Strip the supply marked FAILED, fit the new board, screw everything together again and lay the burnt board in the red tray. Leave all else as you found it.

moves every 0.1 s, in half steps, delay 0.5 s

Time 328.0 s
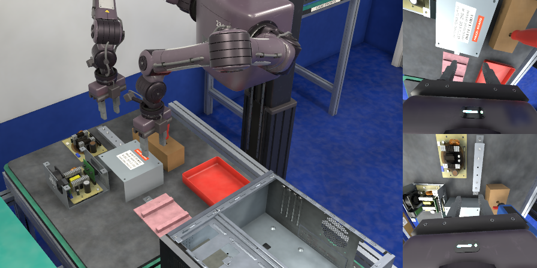C537 R430759606500600501574500568055e424662674 L467761564500600500571500571061e518652527

L500502500
R502500502
hold
hold
hold
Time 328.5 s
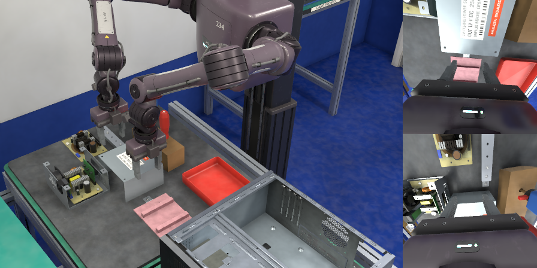C537 R433771596500600500578500562060e424670663 L463771557500600500579500562061e517659525

hold
hold
hold
R502498502 L500496502
L500496504
hold
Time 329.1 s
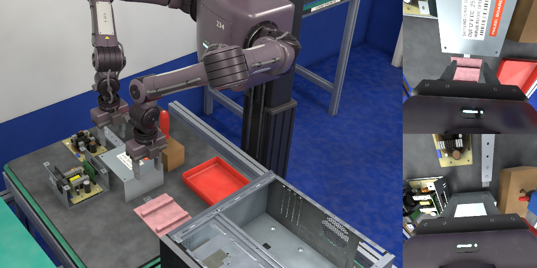C537 R433771596500600500578500562060e424670663 L463771557500600500579500562061e516659525

R500498502
hold
R502498502
R504508502500502500500e502500492 L502508500
R506524502 L504526500498500498500
R504538502 L504540502
R504548500 L502548502500500500500e486548494
R504546498 L500546504e490550492
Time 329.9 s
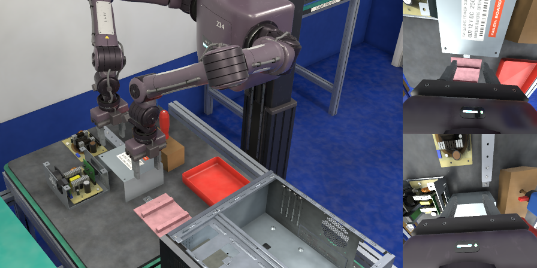C537 R432771596500600500578500562060e424670663 L463771558500600500579500562061e516659525

R506534494 L498536506
R510520492 L496520510
R510510492 L494508512
R510502492 L494502514
R508498490 L494500512
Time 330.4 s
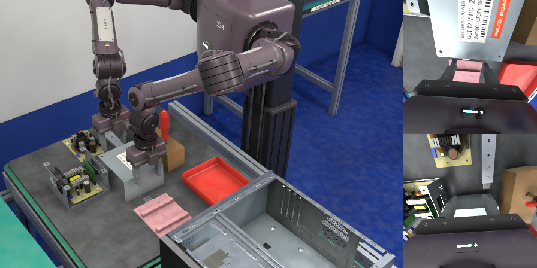C537 R433780596500600500579500561060e424675660 L463780558501600500579499562061e513668524

R508492490 L492494512
R510482490 L492484512
R510468490 L492468512
R510458490 L494456514
R510448490 L494446514
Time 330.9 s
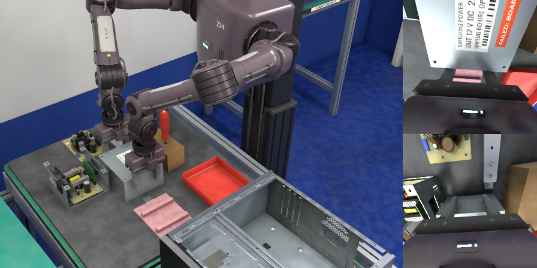C537 R435784594500600500579500562060e424677657 L462784560501600499579500562061e511670526

R510438490 L492438512
R510434490e506464500 L494434512e508464506
R510434488 L494434512e508462508
R510440490 L492440514
R510450490 L492450514
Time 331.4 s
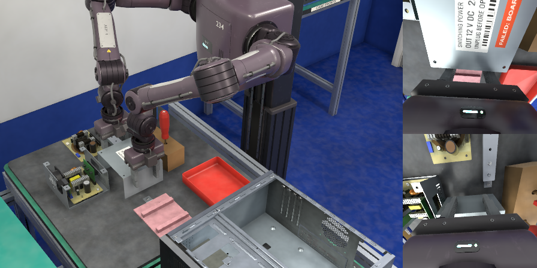C537 R435778595500600501579500562060e424673659 L462778560501600499579500562061e513666525

R510464490 L492464514
L494480512
hold
hold
hold
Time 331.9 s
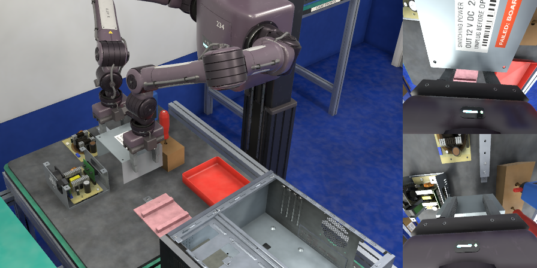C537 R435763594499600501579500561060e425665662 L462763560501600499579500562061e517658525

hold
R492486486 L476488510
R472480482 L454480503
R452482477 L436482499
R440488473 L422486497
R434490473 L418490497e447504543
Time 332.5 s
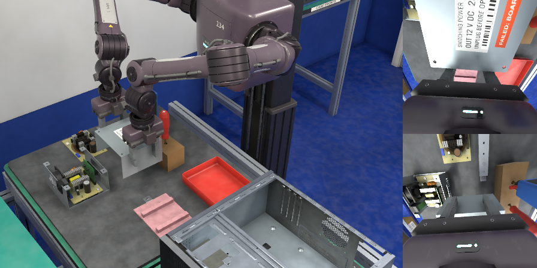C537 R435760594500600501579500561060e425664662 L462760560501600499579500562061e518657525

R434492473 L416492495e447506547
R434494473 L418494495e445512551
R436496473 L418496495
R436500473 L420498495
R442504473 L424502495
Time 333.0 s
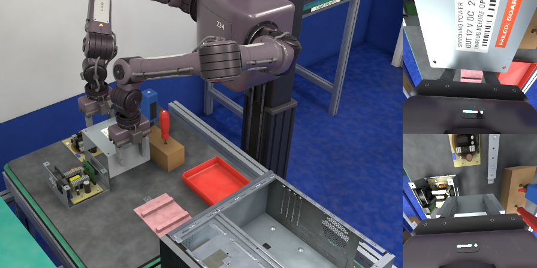C537 R421758591500600501579499561060e426663660 L448758556501600499579499562061e509657531

R456506477 L438504499
R472506482 L456506503
R492502486 L476502510
hold
R514496490
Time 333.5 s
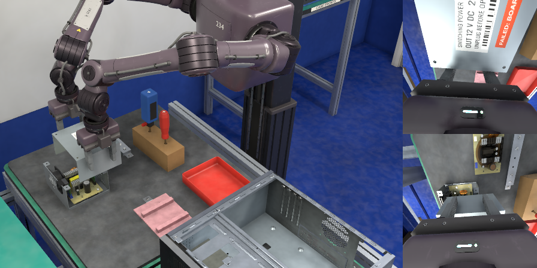C537 R401758586500600501579500561060e428666651 L428758551501600500579499562061e496662544

hold
hold
hold
hold
hold
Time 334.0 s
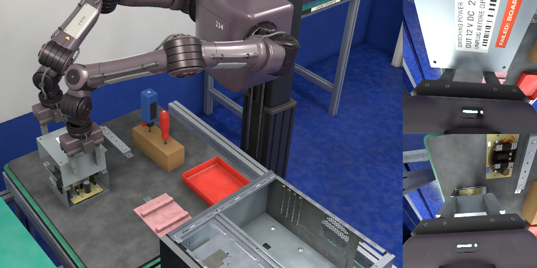C537 R393760584500600500579500561060e430668647 L420760549501600499579499562061e493665548

R516496488500500500500 L500498512502500502500
R520498486 L502500510504500504500
R520502486502500502500 L502504510
R518504488 L502506510
R516506490 L500506512502500502500
R514508490e508506480 L496506514
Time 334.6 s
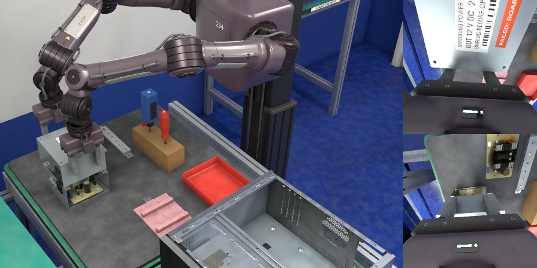C537 R393760584499600500579500561060e430668647 L420760549501600499579500562061e493665548

R512506492 L496504514
R512502492 L496500516
L496498516
R512500492498500498500 L496496514500500500500
L496496514
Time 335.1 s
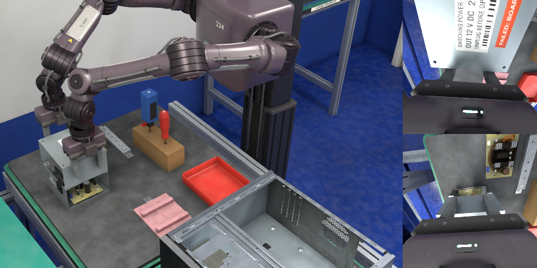C537 R395762583498600502579500561060e430669646 L422763549499600501579500561061e494667545

R512500492498500498500
R512502492 L496498514498500500500
R514504492496500498500 L496500514
R514508490 L496504514
R514514490 L496508514500500500500e488524514
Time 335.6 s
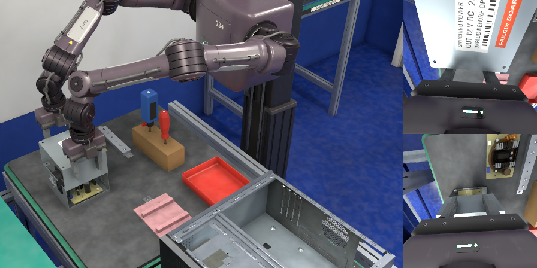C537 R394763584498600502579500561060e430669646 L421764549500600501579500561061e493667546

R514524490498500498500 L498520512
R514534490 L498534512
R512544490 L496542512
R512548490 L498546512
R514546490 L498546512
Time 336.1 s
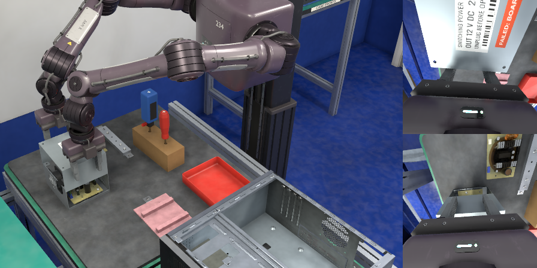C537 R394765584499600500579501561060e429671647 L421766549501600499579500561061e492669547

R514542490 L498540512e488548518
R514532490 L498528512
R514518490 L498518512
R514508490 L498506512
hold
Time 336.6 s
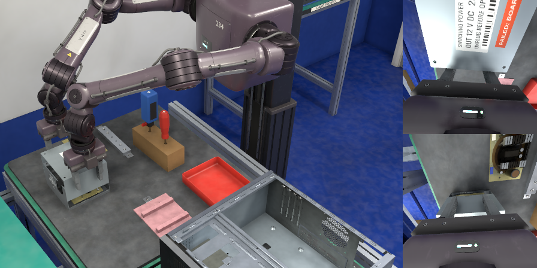C537 R394777584500600500579500561060e429678645 L421777549501600499579500561061e490678549

hold
hold
hold
R508498494 L502498506
R504498500 L504496498
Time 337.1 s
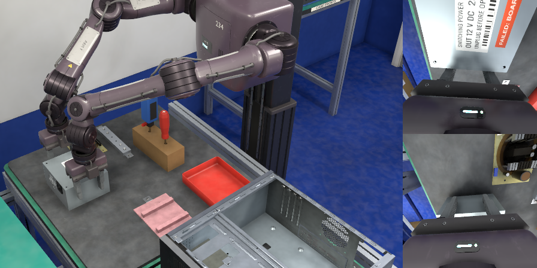C537 R394784584500600500579500561060e430682644 L421784549501600499579500561061e490682549

R498494508 L508488492
R492488516 L512476488
R494472516 L512456490
R498454510 L510440498
R502448508 L512440510
R504452512500498500500 L518450524
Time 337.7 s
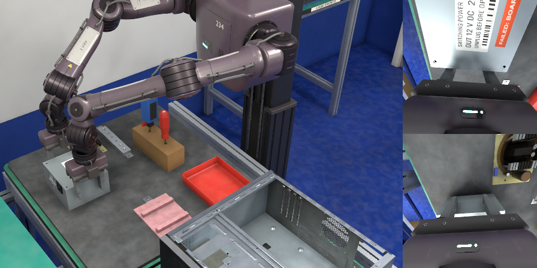C537 R394783584500600499579500561060e430682644 L421783548501600500579500561061e490682548

R508470530500496500500e494474522 L527452544500498500500
R513486548500492500500 L537446563500498500505
R519496572500486500500 L543442573500498500500e512462494
R525502588500484500500 L543442577e510460500
R527506598500482500500 L545442579500498500500e508452510
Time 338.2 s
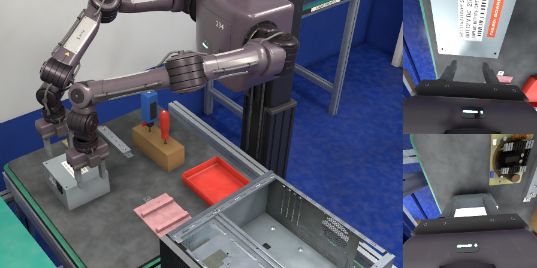C537 R392773587500600499579500561060e428675649 L424769549500600499579500561061e494673543

R527508598502482500500e489506592 L545444577e508450516
R525510594502482500500 L545446579502498498500e506450522
R523512588500484500500 L545448579502498498500e504458522
R519512568500488500500 L545448579500498500500e506458526
R515510544502492498500e501516536 L547450579500498500500e506456532
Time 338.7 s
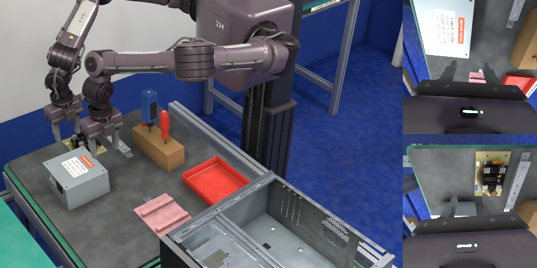C537 R397772607500600499570501571060e423668670 L434754569500600499578501563066e499661541

R508504520 L547452579e502464530
R504502506500498500500 L547456581502498500500e501466534
L547464581502496500500e501466540
L547472581e495476540
L543486571
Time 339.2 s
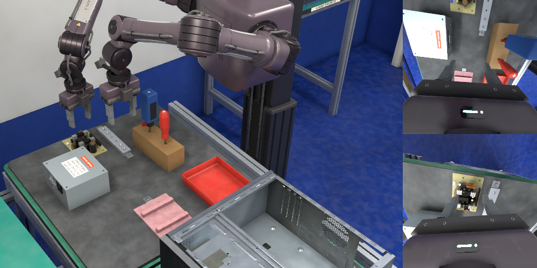C537 R402775628500600500561500580060e423671690 L446740591500600499576501564066e502647547

L533502557
L521516534502498498500
L512522514
L506514504
L504504500
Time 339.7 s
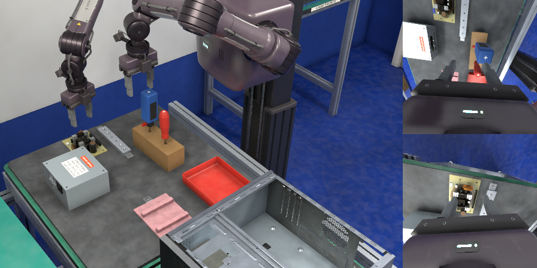C537 R402776629500600500560500580060e423671691 L457732613500600499575501566066e501640556

hold
hold
hold
hold
hold
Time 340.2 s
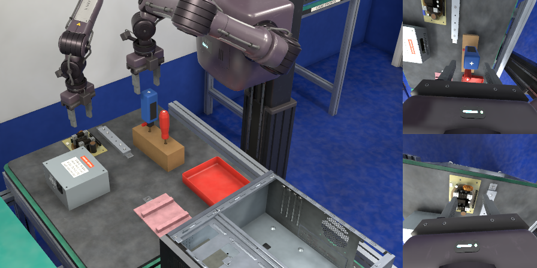C537 R402776629500600500560500580060e423671691 L460735618501600500575500567066e498642558

hold
R504498498 L504498496
hold
L504500498
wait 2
R502482500 L506518500498500502500
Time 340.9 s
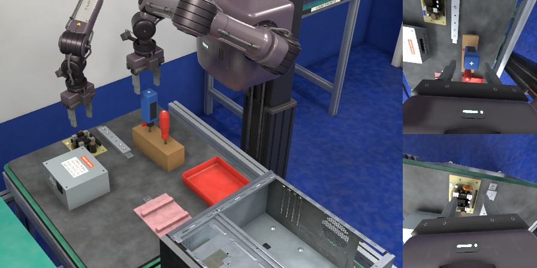C537 R402776629500600500560500580060e423671691 L460735618501600500575499567066e498642558

R502468500 L508540500
R504464498 L508552502498500502500
R504470498 L506556502498500504500e482524510
R502482500 L506556500e484524508
R502492500 L504550498e484526506
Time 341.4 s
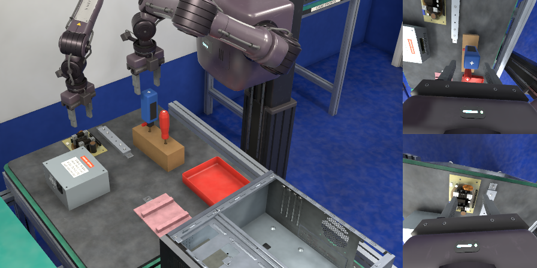C537 R402775628500600500560500580060e423671691 L460737618500600499575500567066e498643558

L502542498
L502534498
L502520498
L502506500
hold
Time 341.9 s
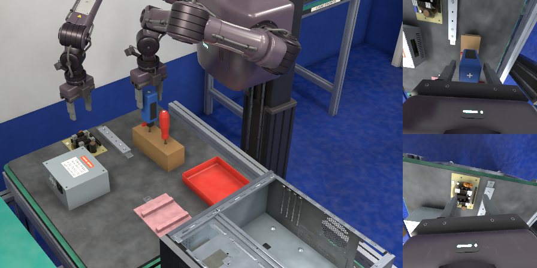C537 R402769628500600500560500580060e423668693 L461752618499600498575502566066e493650560

L504498500500500500460
L504498500500500500460
L502498500500500500460
hold
L504498498500500500460
L504498498500500500460
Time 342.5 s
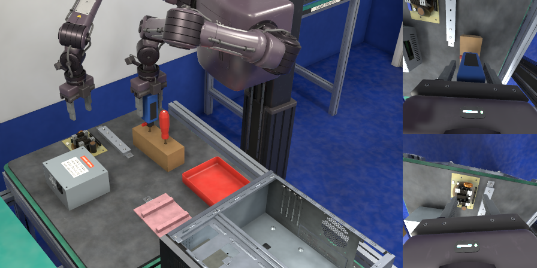C537 R402769628500600500560500580060e423668693 L461757618499600498575502567066e492653560

L504498498500500500490
L504498500500500500490
L504498500500500500490
hold
hold
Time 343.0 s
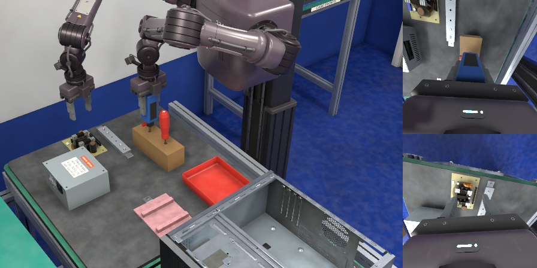C537 R402769628500600500560500580060e423668692 L461757618499600498575502566042e492653560

hold
L502494500
L504474500
L504450500
L504434500
L504422500e524460496
L504416500e528456498
L504412502e528458500
L502406500e532454502
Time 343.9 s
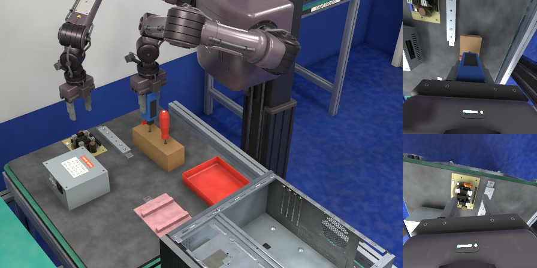C537 R402769628500600500560500580060e423668693 L461752618499600498575502566042e493650559

L502402500e546438513
L502402500e548440517
L504406500e548446519
L504422500e544454521
L504444500e532468516
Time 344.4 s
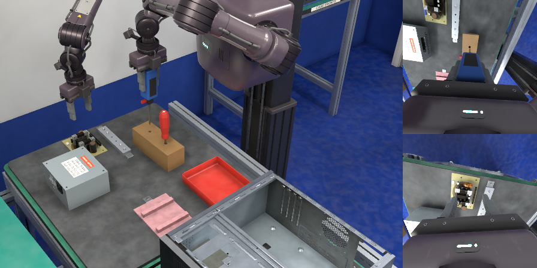C537 R402769628500600500560500580060e424668693 L461729618499600498575502566042e501638559

L502470498
hold
hold
hold
hold
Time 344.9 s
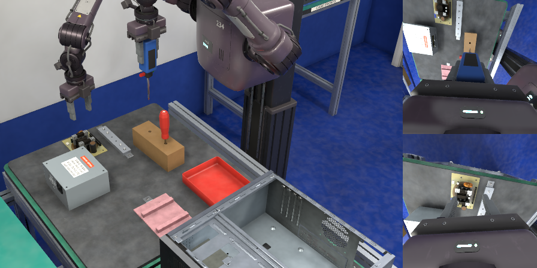C537 R402769628500600500560500580060e423668692 L461707618499600498575502566042e513625563

hold
hold
hold
B500501501
B500507510
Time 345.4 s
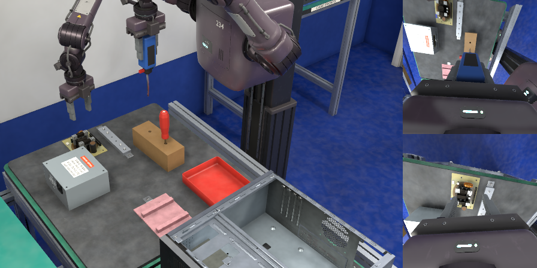C537 R402769628500600500560500580060e423668692 L461706618499600498575502566042e514624563

B499517527
B498528545
B497535556
B497537558
B498533552
B499525540
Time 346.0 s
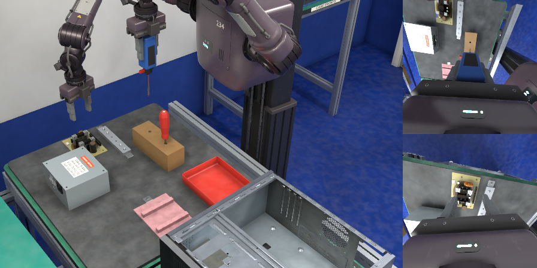C537 R403769625500600499558500581060e424668685 L462706616499600498573502568042e519624560

B499513522
hold
hold
hold
hold
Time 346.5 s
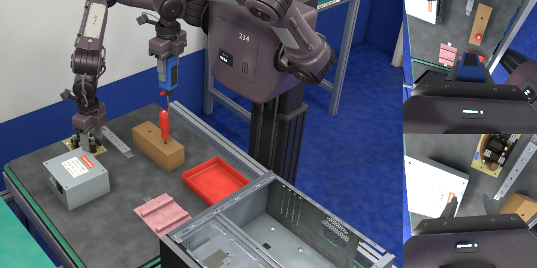C537 R422768581500600500541500591060e428668648 L482706584499600499558502581042e546624543

hold
hold
hold
hold
hold
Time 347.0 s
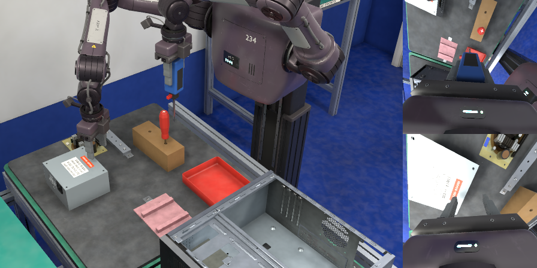C537 R422769580501600499539500592060e429668646 L482706584500600498557502582042e547624543

hold
R504488516500502500500
R505480536500504500500
R503488562500508500500
R501502582500510500460
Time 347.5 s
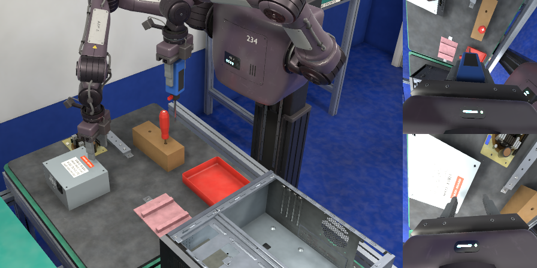C537 R423769579500600500539500592060e429668646 L483706583499600498556502583042e548624543

R501514596500512500460
R501522598500514500460
R501528598502512500500
R503532594502512500500
R503536592500512502469e533544583
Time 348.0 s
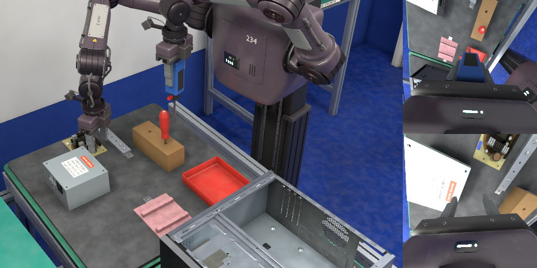C537 R423767589500600500543500590060e429669659 L483706583499600498556502583042e548624543

R501540592500512502500e537546579
R501544582502510500500e533532561
R501546568502508500500e527520540
R501540542500506500500e516512522
R502528522e506506504
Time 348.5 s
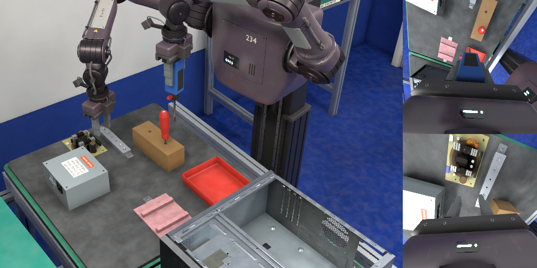C537 R422774615500600500553500585026e436678685 L483706583499600498556502583042e548624543

R502514508e500502498
Re498500496
hold
hold
hold
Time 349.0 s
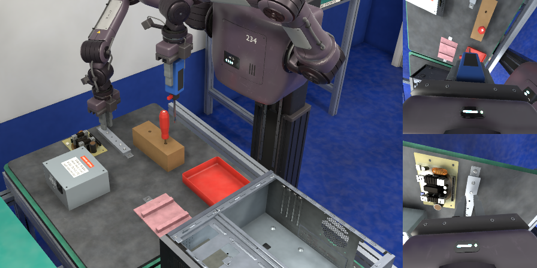C537 R422786633501600500560500580017e442684696 L483706583499600498556502583042e548624543

hold
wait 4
R502496498
hold
hold
hold
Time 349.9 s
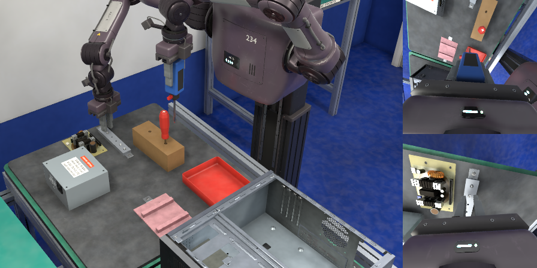C537 R422788633500600500560500580017e442684696 L483706583499600498556502583042e548624543

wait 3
R504510502500502502500
R504520502
R504522500
R502516500
R502508500
hold
R504500500500500500483
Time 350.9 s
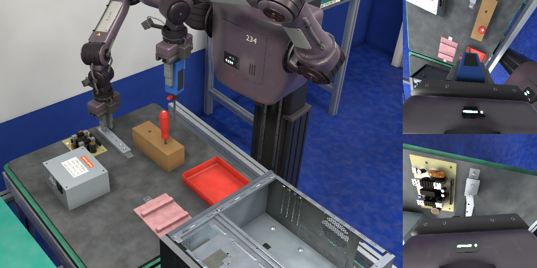C537 R422789633500600500560500580017e442684695 L483706583499600498556502583042e548624543

hold
hold
hold
R502500500
hold
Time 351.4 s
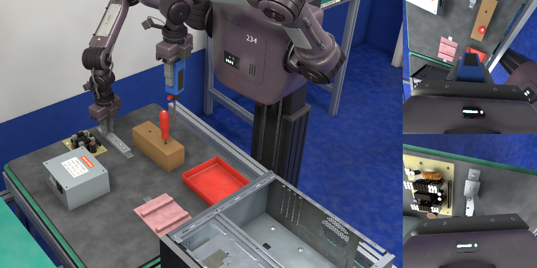C537 R422792633500600500560500580017e441684694 L483706583499600498556502583042e548624543

R502492500
R502478498
R500464490500502500500
R496454476500504500500
R489448456500508500500e478496470 Le498498504
R481446432502512500500
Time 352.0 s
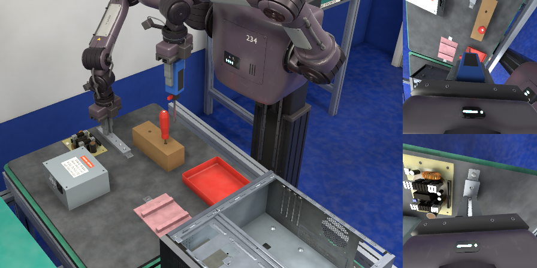C537 R422792633500600500560500580008e441684694 L483706583499600498556502583042e548624543

R479450418502514500500
R475450410500514502500
R475454408500516500500
R475460408500516500500e469476412
R477468412498516502500e477468412
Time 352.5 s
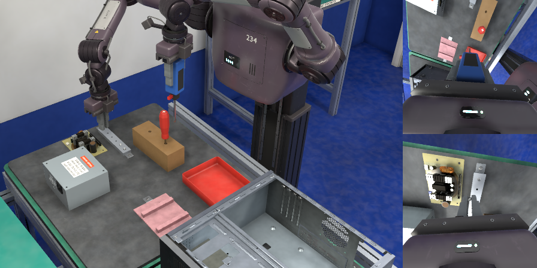C537 R419780624500600500565500576008e438683689 L483706583499600498556502583042e548624543

R479478424498514502500e485474418
R485492442500510500500e489492434
R491508462500506500500e493506452
R496512480e496506474
Re500502488
